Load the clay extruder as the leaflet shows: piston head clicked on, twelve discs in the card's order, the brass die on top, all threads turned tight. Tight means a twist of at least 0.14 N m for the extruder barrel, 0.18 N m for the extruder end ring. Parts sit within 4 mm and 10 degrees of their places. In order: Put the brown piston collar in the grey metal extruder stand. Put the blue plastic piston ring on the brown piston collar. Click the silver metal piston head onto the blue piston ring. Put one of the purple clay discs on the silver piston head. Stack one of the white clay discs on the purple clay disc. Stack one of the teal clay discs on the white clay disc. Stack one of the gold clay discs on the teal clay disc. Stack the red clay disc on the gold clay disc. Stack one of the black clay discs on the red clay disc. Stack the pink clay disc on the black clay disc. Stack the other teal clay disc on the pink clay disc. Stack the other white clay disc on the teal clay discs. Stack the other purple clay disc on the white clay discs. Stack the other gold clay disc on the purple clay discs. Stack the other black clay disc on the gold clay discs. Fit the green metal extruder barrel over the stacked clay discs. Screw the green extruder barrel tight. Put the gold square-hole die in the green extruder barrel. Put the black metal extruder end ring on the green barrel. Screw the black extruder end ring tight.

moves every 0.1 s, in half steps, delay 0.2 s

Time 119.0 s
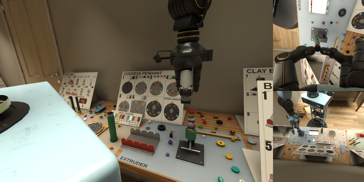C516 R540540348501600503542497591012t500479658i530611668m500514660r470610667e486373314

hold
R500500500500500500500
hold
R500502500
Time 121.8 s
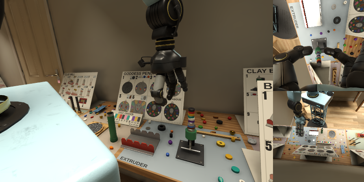C516 R518543360502600504562496578030t500472658i530624657m500526660r470624658e471373320

R390516558503526503500e475504513
R392516558503526503500r500502498e483506514
R391516559503526503500e480508519
R391516560503526503500e478512524
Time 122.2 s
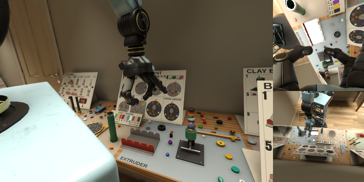C516 R498545371502600504574496567030t500472658i530624657m500526660r470623659e464374323

R390516558504526502500e476514528
R390518558504526502500e474518532
R388520559504528502500e470522536
R386522561503528503500e467526538
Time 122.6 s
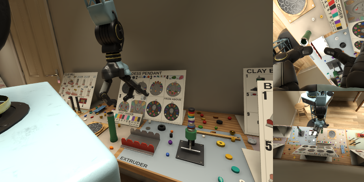C516 R472549385502600506587495549030t500472658i530624657m500526660r470623659e457377330

R388522559503526503500e466528541
R388522559504526502500e454530541
R388522559504528502500e435532538
R387526558503528500500
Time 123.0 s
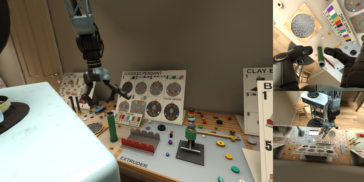C516 R451553395502600506594496533030t500472658i530624657m500526660r470623659e450382336

R388528559503526500500
R386528561503526500500
R386528561504528502500
R385532559506528501500
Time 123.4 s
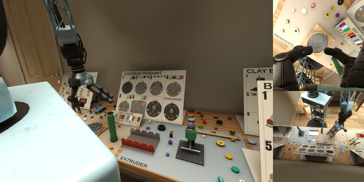C516 R428559408504600507599495514030t500472658i530624657m500526660r470623659e434390344

R386534561504526499500
R388538559504526499500
R394542557503524500500
R400544552503522500500
